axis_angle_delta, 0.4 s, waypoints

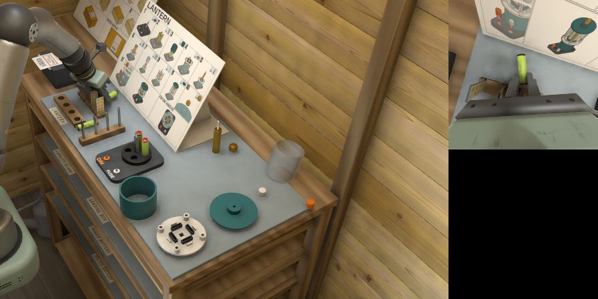R 522 343 40, 43 2 -90, 35 -93 14, 17. Camera -62 -975 1100, 48 58 -66, 81 -58 8

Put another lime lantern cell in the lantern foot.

position: -0.2 -1.5 10.5; rotation: -0.13 0.57 -0.81 6.6; gripper: 1.0
